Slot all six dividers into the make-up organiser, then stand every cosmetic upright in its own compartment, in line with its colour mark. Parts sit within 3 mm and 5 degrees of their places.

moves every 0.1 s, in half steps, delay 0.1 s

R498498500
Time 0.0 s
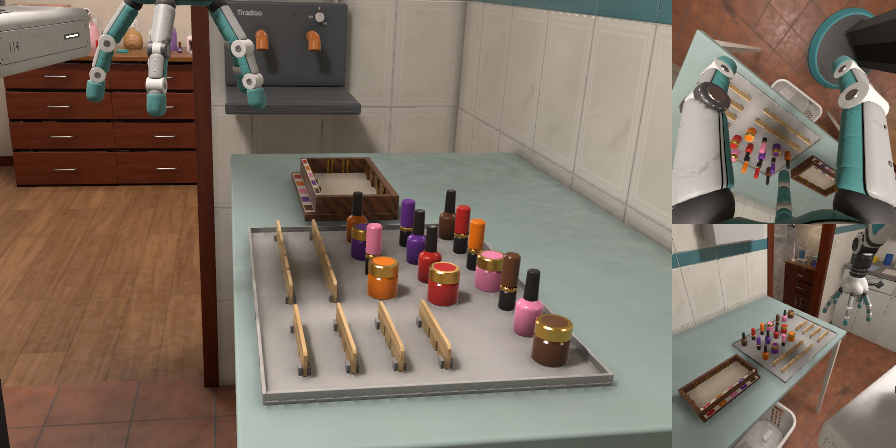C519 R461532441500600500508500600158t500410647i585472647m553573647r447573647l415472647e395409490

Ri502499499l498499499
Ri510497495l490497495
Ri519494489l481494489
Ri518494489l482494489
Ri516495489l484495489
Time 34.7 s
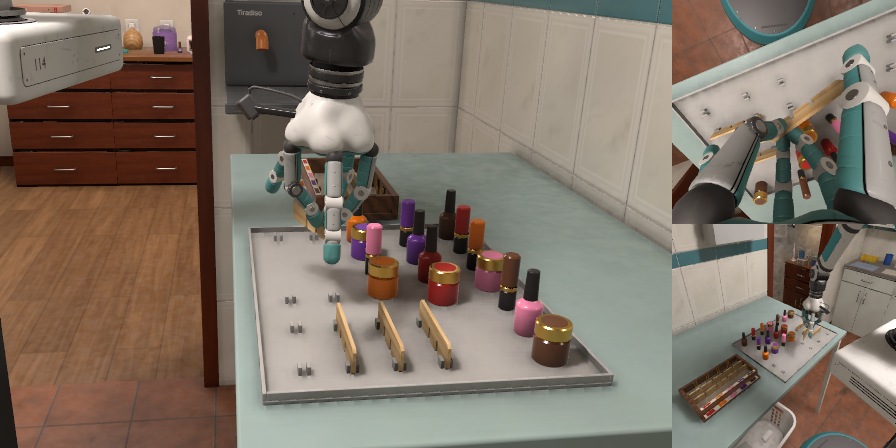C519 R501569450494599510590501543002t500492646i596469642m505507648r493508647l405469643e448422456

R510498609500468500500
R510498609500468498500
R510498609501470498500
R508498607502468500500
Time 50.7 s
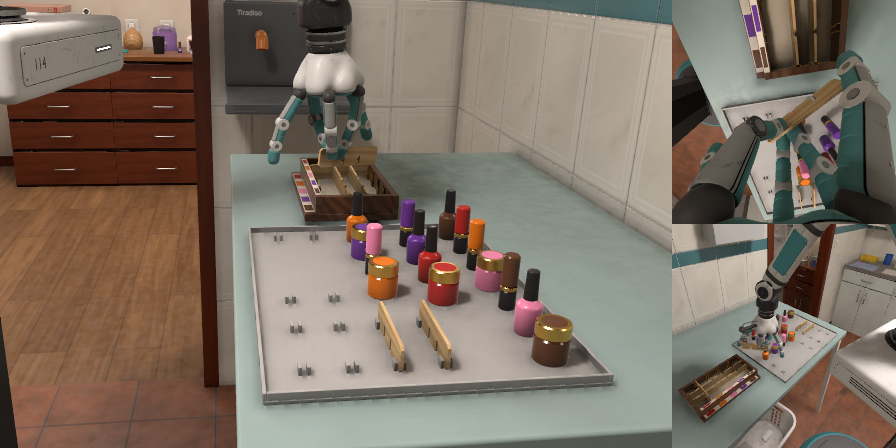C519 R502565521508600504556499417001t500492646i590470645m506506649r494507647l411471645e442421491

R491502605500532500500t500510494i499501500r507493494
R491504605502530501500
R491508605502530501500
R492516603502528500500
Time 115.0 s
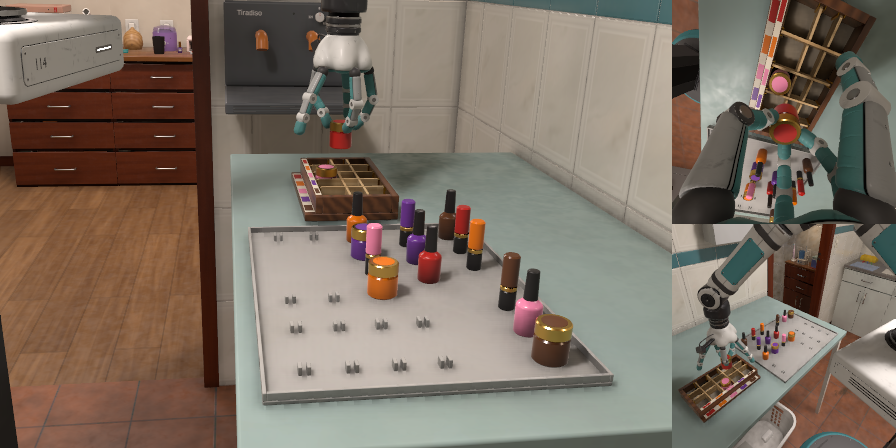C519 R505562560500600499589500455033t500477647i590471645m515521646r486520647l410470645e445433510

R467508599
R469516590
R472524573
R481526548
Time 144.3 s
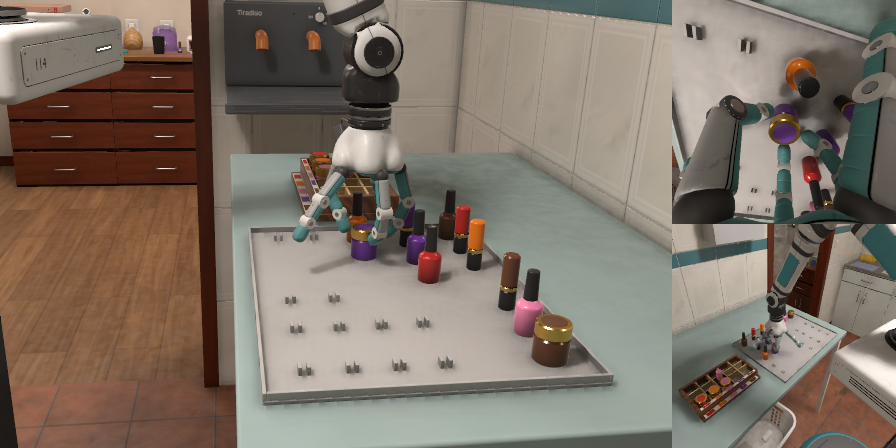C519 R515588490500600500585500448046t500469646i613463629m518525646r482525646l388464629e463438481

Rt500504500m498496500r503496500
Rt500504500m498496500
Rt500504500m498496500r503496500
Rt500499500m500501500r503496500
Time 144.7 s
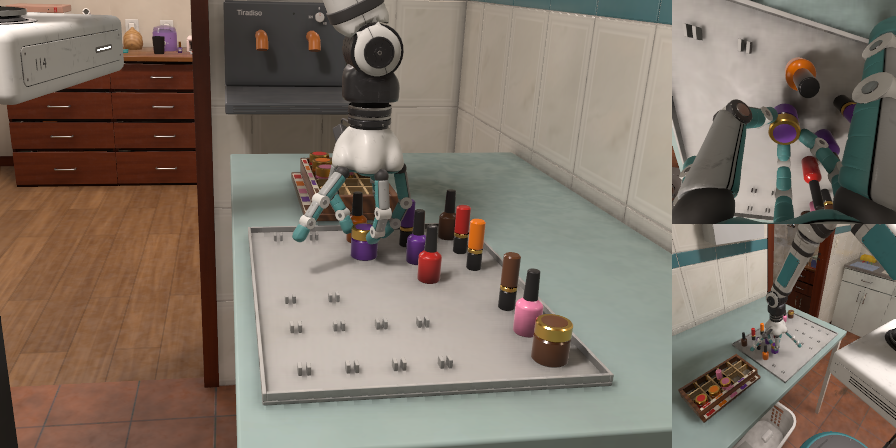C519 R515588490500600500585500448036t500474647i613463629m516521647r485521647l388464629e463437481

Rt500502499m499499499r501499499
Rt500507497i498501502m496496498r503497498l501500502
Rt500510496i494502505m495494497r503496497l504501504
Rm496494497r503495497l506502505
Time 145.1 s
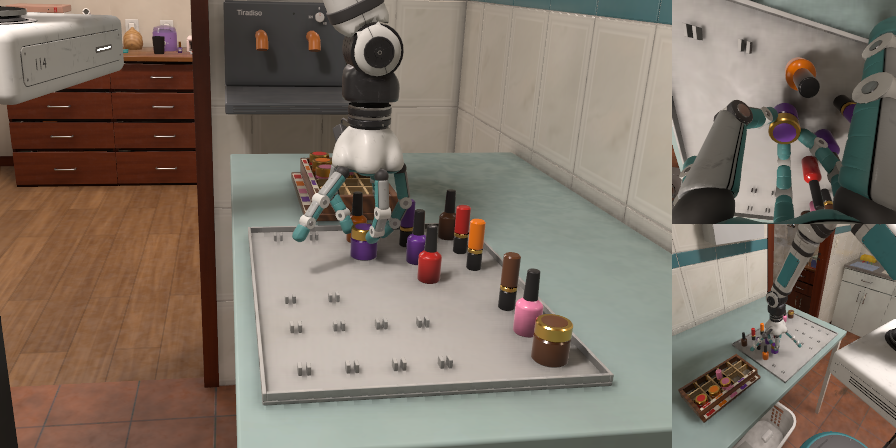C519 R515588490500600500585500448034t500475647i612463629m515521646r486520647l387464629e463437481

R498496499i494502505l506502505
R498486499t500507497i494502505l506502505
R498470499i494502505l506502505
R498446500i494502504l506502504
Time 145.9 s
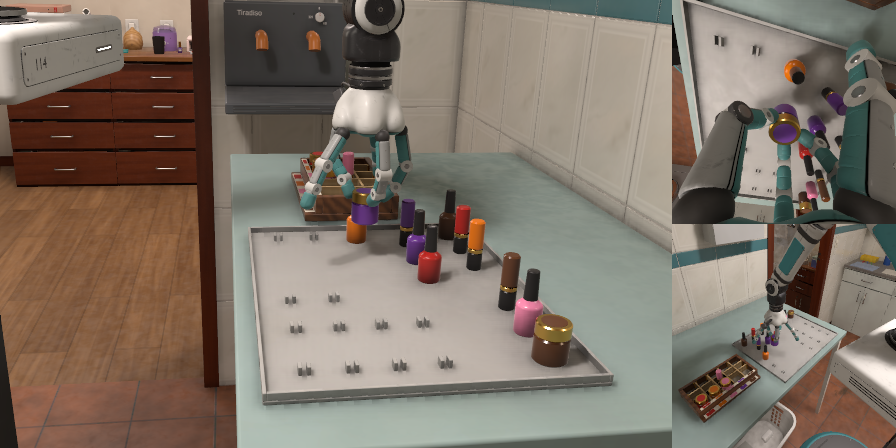C519 R514572492500600500585500448033t500476646i598468641m514520646r486519646l401468640e454427480

R479464590
R476486603l505502502
R475494607
R474498605
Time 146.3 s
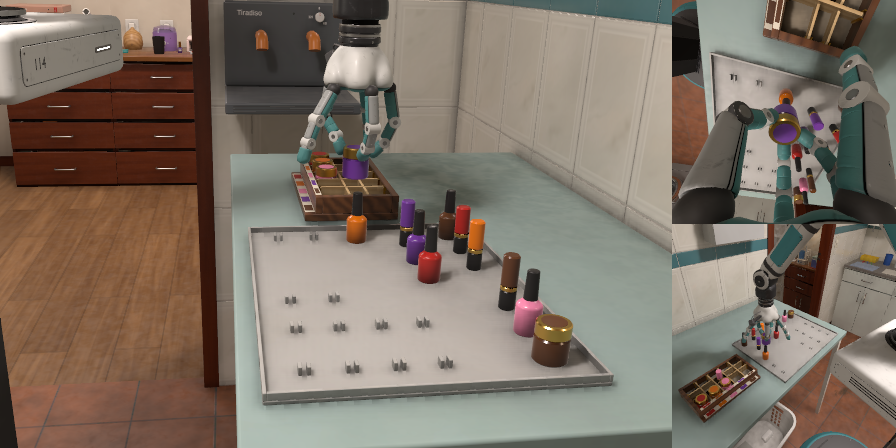C519 R510562510500600499585499448032t500476646i594469643m514520646r486519646l408470644e446423487

R474498605
R474498605
R473500601
R476500588
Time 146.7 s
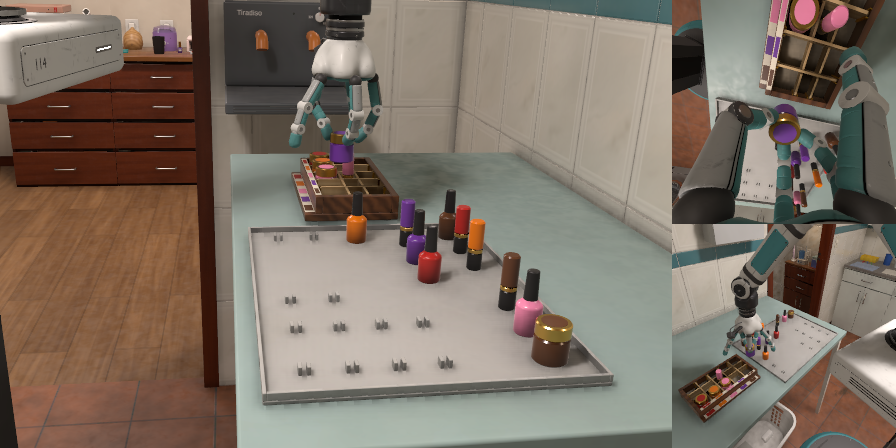C519 R505562534500600499585499448032t500476646i594469644m514520646r486519646l411471645e444426498

R481502573
R487506547
R492506525
R496504509
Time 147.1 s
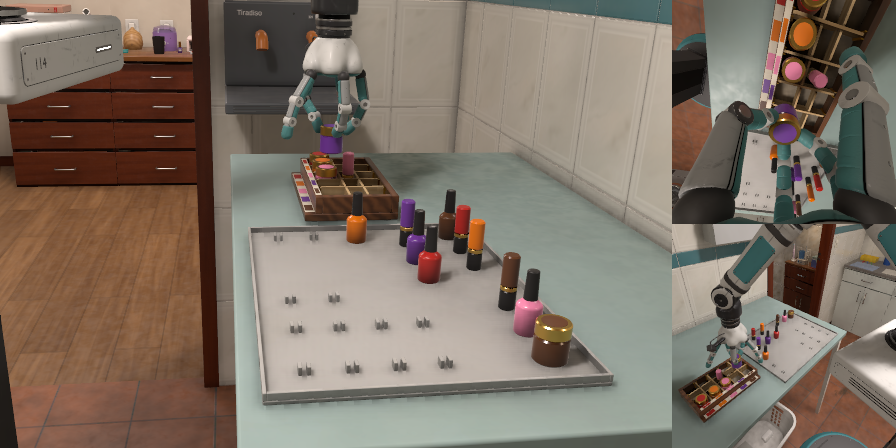C519 R501563550500600499585499448032t500476646i594469644m514520646r486519646l411471645e443429506

hold
Rm496491496r504492497
hold
hold
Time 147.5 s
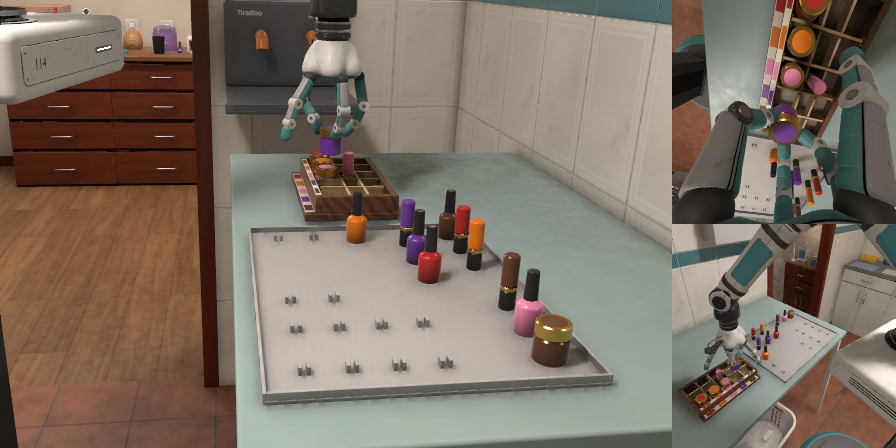C519 R501564552500600500585500448032t500476646i594469644m515520646r486519646l411471645e444430507

R498506499
R497516497502500500500
R497534497
R497548497504500499500
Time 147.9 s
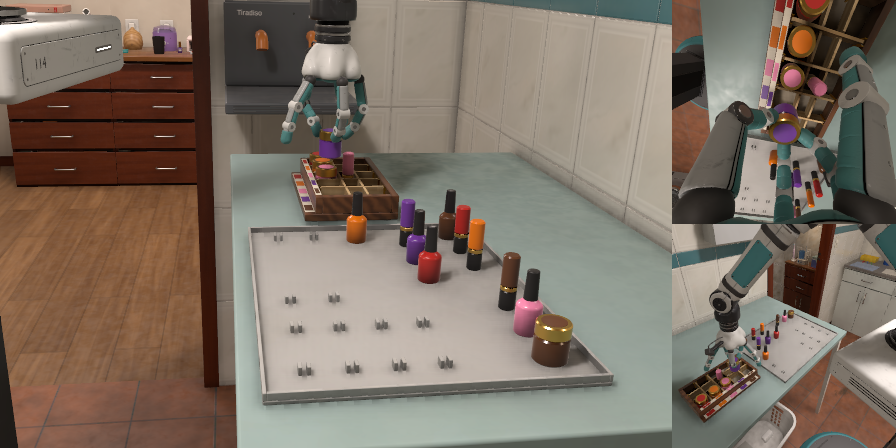C519 R501566552500600500585500448032t500476646i594469644m515520646r486519646l411471645e444431507

R500556498
R500558498
R498550499
R495538497
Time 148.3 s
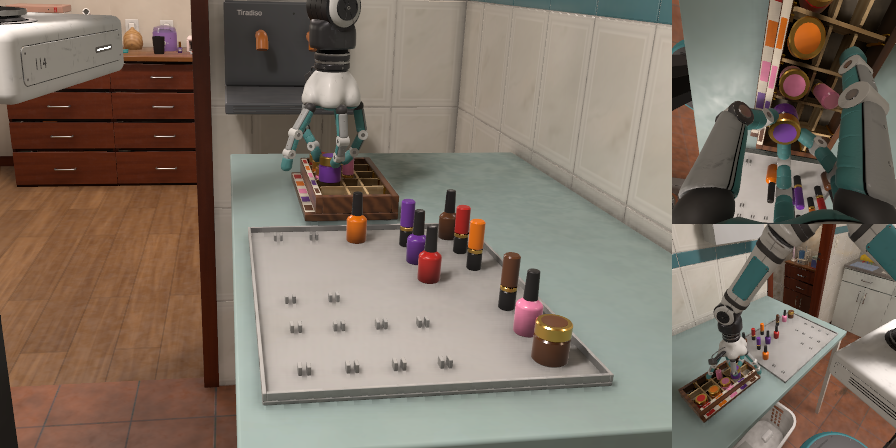C519 R501578552500600502585501448032t500476646i594469644m515520646r486519646l411471645e449437510

R497524497
R497514497
hold
hold
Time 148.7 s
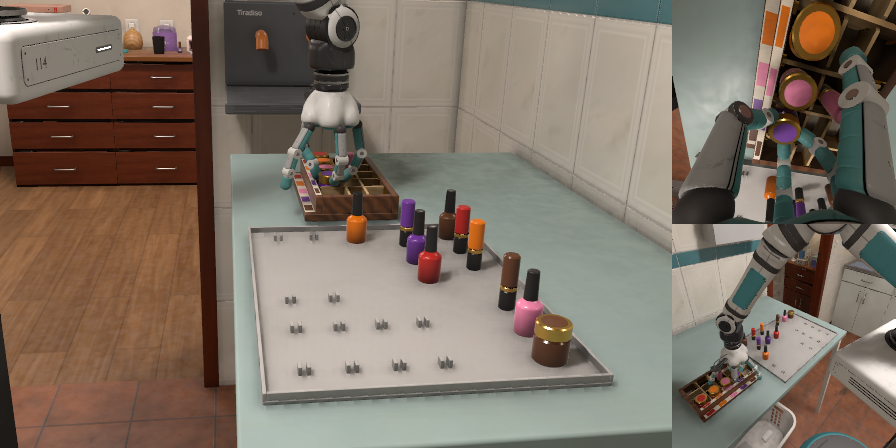C519 R501585552500600502585501448032t500476646i594469644m515520646r486519646l411471645e451441512

Rt500508496m496493497r502494497
Rt500503499m499498499r501498499
Rt500499500m500501500r500501500
Rr500501500
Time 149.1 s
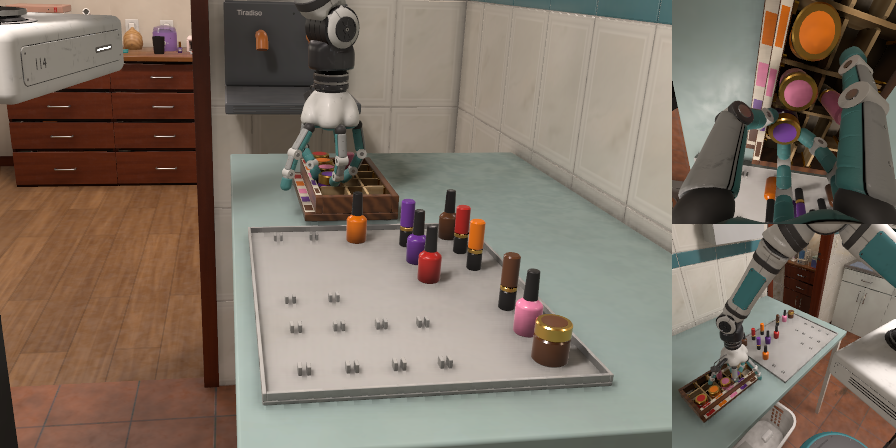C519 R501585552501600502585500448033t500475647i594469644m515520646r486519646l411471645e451441512

Rm501501500r499501500
Rt500499500
Rt500497500i501500499m502502500r498503500l498499499
Rt500493500i507498495m504505500r495507500l491497496
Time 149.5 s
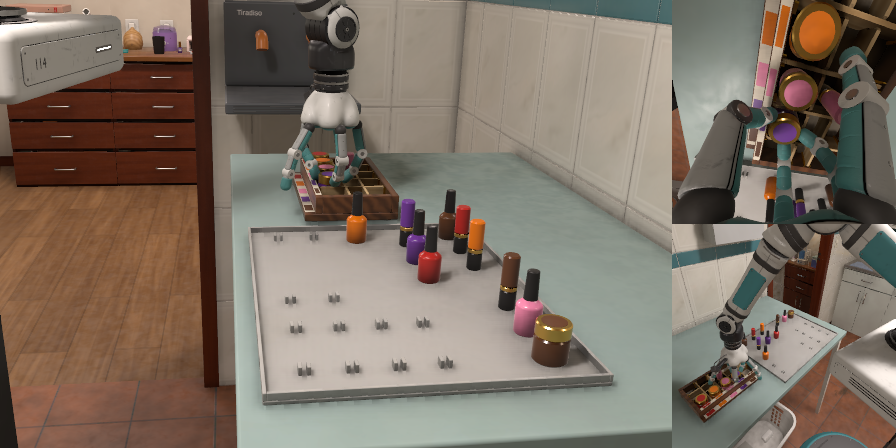C519 R501585552501600502585500448036t500474647i594469644m516521647r486520646l411471645e451441512

Rt500493500i511496492m503504500r494508500l487496493
Ri513496491m502503500r496505500l487496492
Ri511497492l488496491
R498486499i509497493m500501500r500499500l489496491
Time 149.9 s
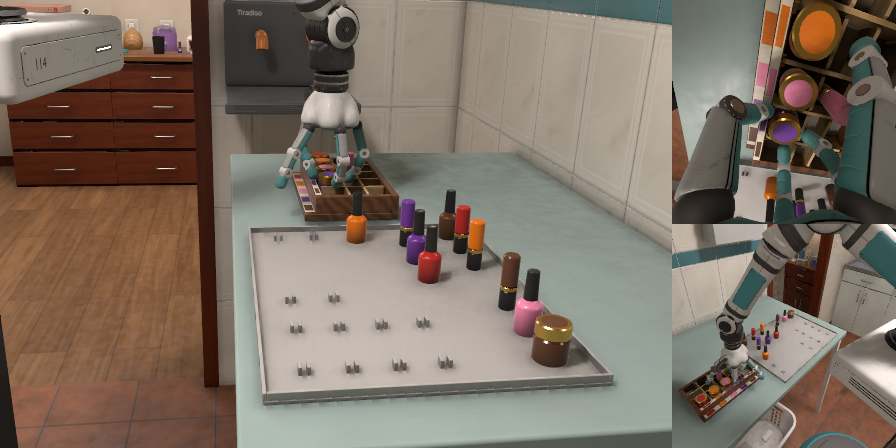C519 R501585552500600502585500448049t500467647i603466637m519525647r481527646l399468639e451441512

R499472496l492497493
R504452484500498500500t500501500i503499497l495498496
R512438466500496500500
R526446438500492500500i501500499l499500499
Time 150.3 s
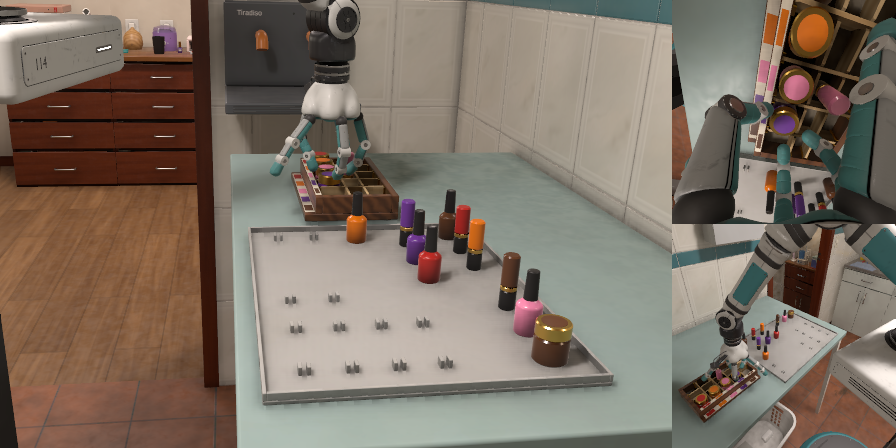C519 R502579551501600502586500448050t500466647i612463630m519526647r480526646l388464630e450438510

R539462414500490500500i503499497
R544480401498488500500
R545492398498484500500
R545498398500482500500
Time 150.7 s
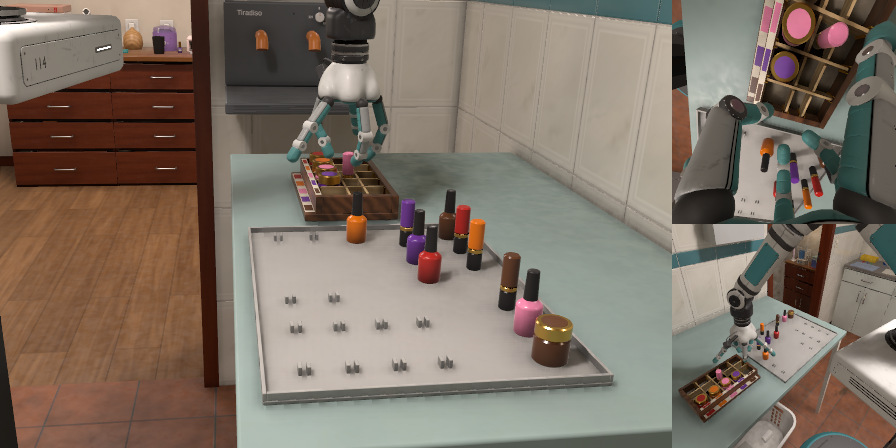C519 R509571534500600502589501455049t500467647i611464631m519526647r481526646l388464629e450432499

R543498399500484500500
R543498399498484499500
R543498399498482499500
R545498398500480500500
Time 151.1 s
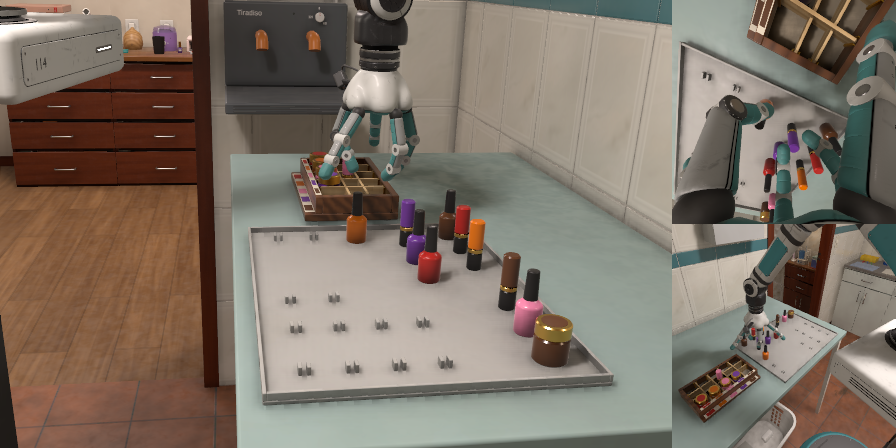C519 R520571512500600502594501467049t500467647i611464631m519526647r481526646l387464629e455432489

R545498398500480500500
R543498399498482500500
R543498399498482499500
R545498398500480498500
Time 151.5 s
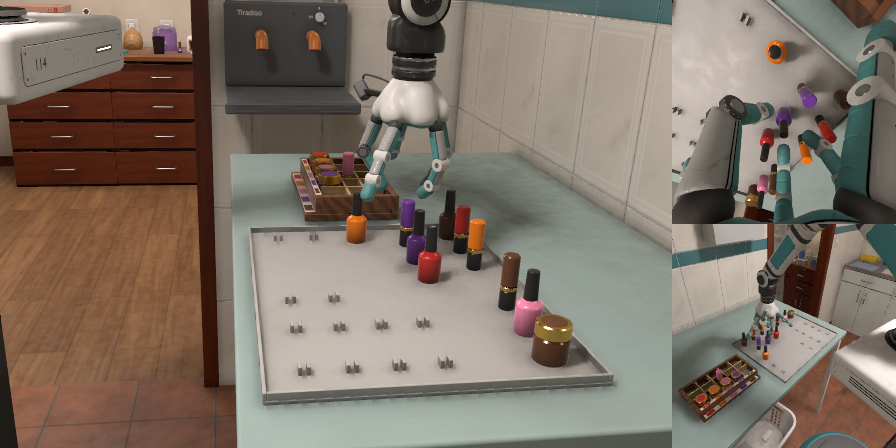C519 R530571490499600501598501481049t500467647i611464631m519526647r481526646l387464629e460434478

R545498398500480500500
R545498398498480500500
R543498399498480499500
R543498399500482498500
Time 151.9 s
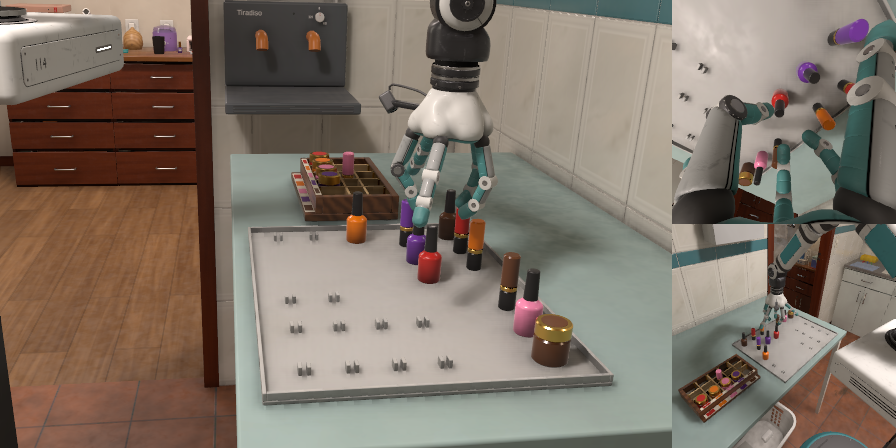C519 R540571468499600501600501496049t500467647i611464631m519526647r481526646l387464629e465439467

R545498398500482498500
R545498398498484499500
R543498399498484500500
R543498399500484500500
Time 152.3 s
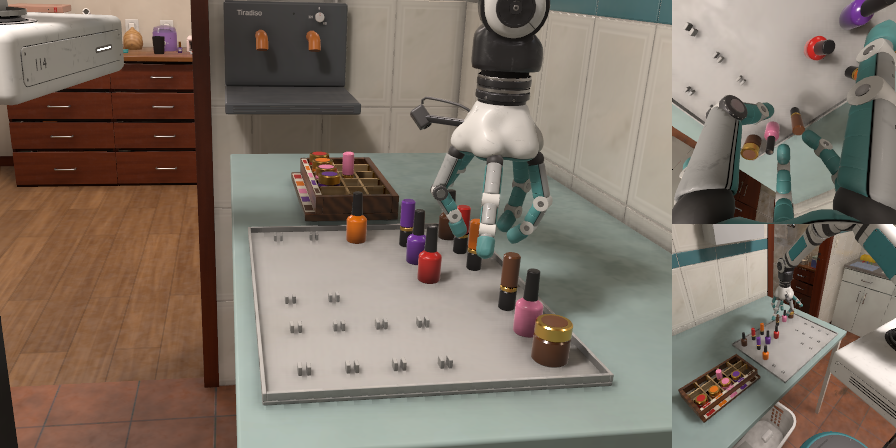C519 R551571446499600501600501510049t500467647i611464631m519526647r481526646l387464629e469447457

R542500403500486498500
R537502415498490499500
R528504431498492499500
R520506454500494498500
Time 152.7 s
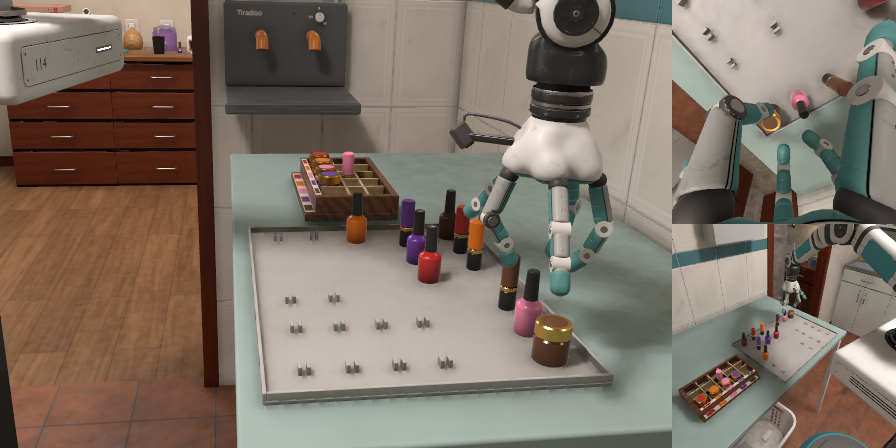C519 R560571425499600500598501520049t500467647i611464631m519526647r481526646l387464629e473459447

R510508473
hold
hold
hold
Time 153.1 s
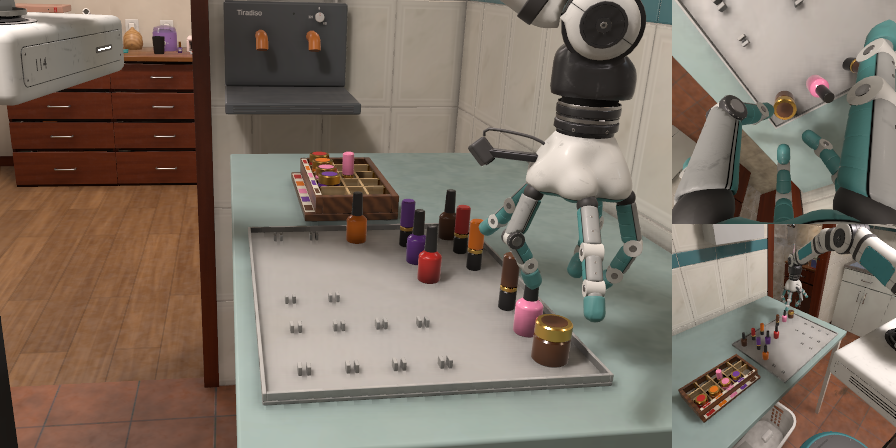C519 R563573418499600500597500523049t500467647i611464631m519526647r481526646l387464629e475466444

R498498500
R498500499
R498508500
R498518500
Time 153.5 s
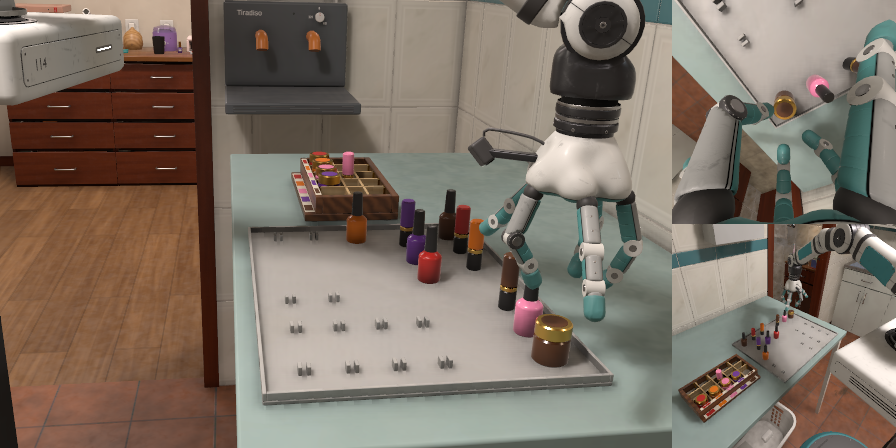C519 R563573418500600500597500523049t500467647i611464631m519526647r481526646l387464629e475466444

R496534501
R496546501500498500500
R496546501
R496540501
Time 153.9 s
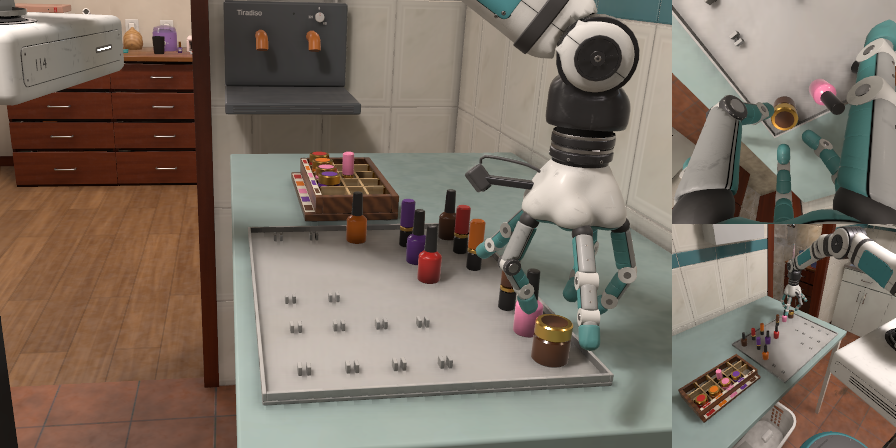C519 R563583418499600500597501524049t500467647i611464631m519526647r481526646l387464629e476472443

R498528500
R498516500
hold
hold
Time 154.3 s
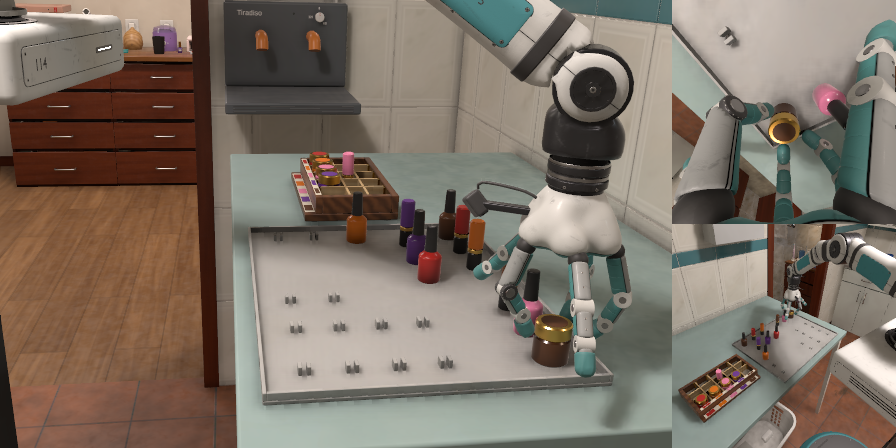C519 R563587419499600500597501524049t500467647i611464631m519526647r481526646l387464629e477475443

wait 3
R498498500
hold
R496498501
R496498501
hold
Rt500502500i502500498m499498500r501500501
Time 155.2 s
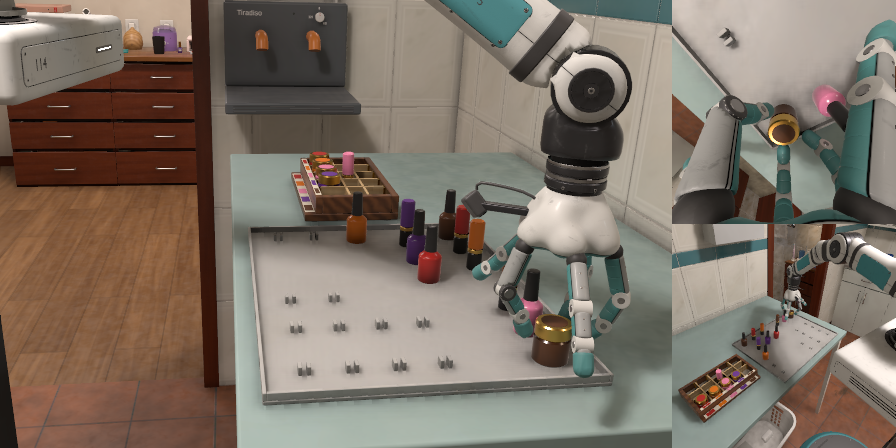C519 R563587419499600500597500524049t500467647i611464631m519526647r481526646l387464629e477475443

Rt500505500m497496500r503497501
Rt500505500m497496500
Rt500505500m497496500r503495500
Rt500505500m497496500r504495500
Rt500505500m497496500r504495500
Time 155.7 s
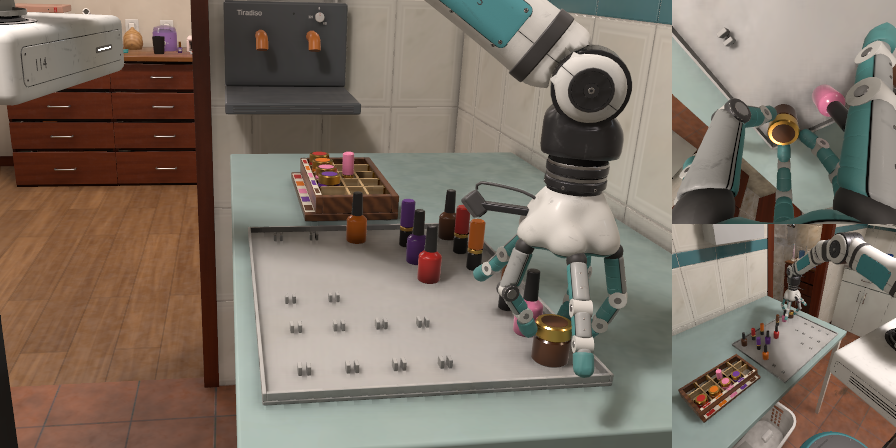C519 R563587419499600500597500524040t500473647i610465632m516522647r483523647l387464629e477475443

Rt500505500m497496500r504495500
Rt500502499m499498499r502497498
Rt500506496i501499499m496495497r504494496l503501503
Rt500511494i498500502m494493495r506492494l505501504
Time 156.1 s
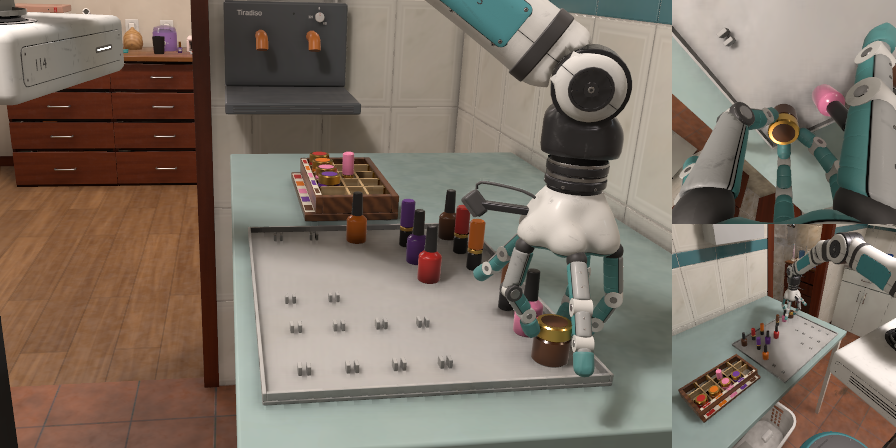C519 R563587419500600500597500524034t500475648i610465632m515520648r485520648l387464629e477475443

R498496500t500512494i494501505m494492495r506491495l506502505
R498486500i493502506l506502505
R498470500i493502505r506492496l506502505
R496446501i495502504m495493496l506502505
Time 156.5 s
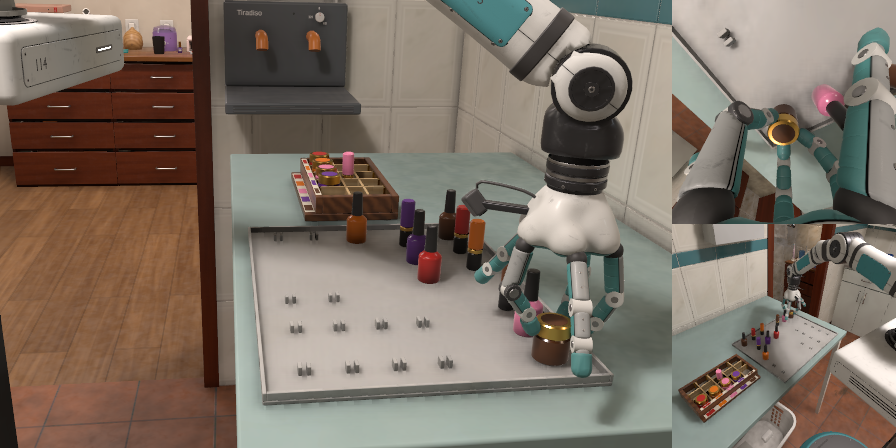C519 R563587419499600500597501524032t500476646i606465636m514519646r486519647l393465634e477474443

R495424505i497501502l506502504
R490406517i496502503l506502504
R481404533i498501502l507502504
R467430560i497501502l507502504
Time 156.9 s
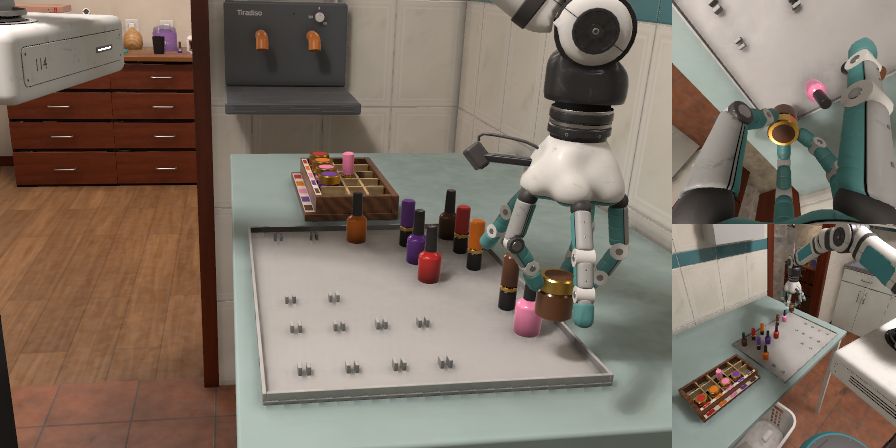C519 R562572420500600500597500524032t500476646i600467640m514519646r486520647l400468639e474462445

R456464583i499500500l507502504
R451486594i501500499l507502503
R450494597
R450496597
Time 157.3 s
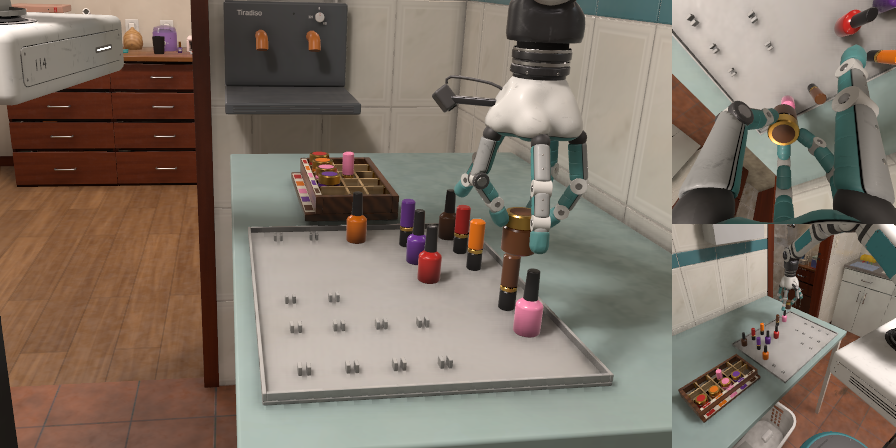C519 R554562437500600500597500524032t500476646i595469643m514519646r486520647l408470644e468446453

R450498597500500500500
R448498597
R448498597
R450498597
